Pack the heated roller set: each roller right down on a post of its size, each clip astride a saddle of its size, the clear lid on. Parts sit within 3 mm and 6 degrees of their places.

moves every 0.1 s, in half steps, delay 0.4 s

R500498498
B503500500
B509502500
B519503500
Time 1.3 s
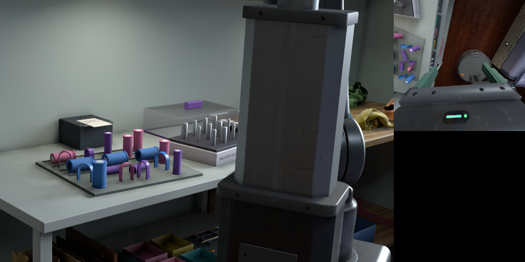C513 R545560625500600500593500462110e548462541

R502502502 B529505500
B538506500
B545507500
B552508500
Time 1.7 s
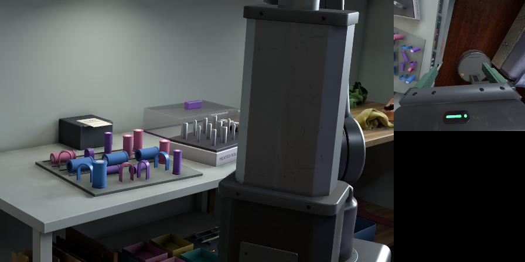C513 R545560628500600500593500462110e548462545

B557509500
B562510500
B565510501
B567511501
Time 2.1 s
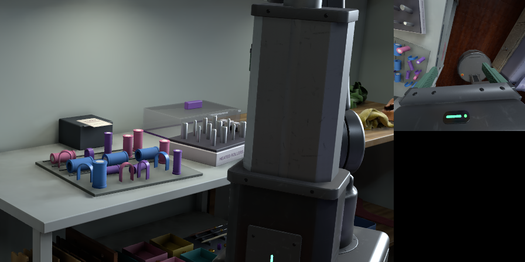C513 R550560647500600500593500462110e553462564

B567511500
B566511500
B563510500
B559509500
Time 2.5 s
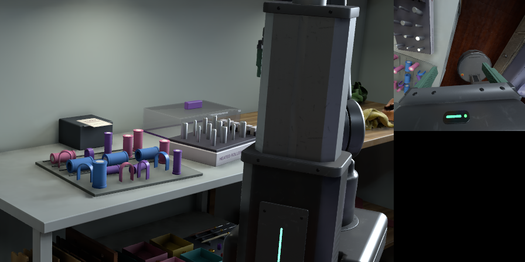C513 R556560676500600500593500463110e559462592

B554509500
B549508500
B542507500
B533505500
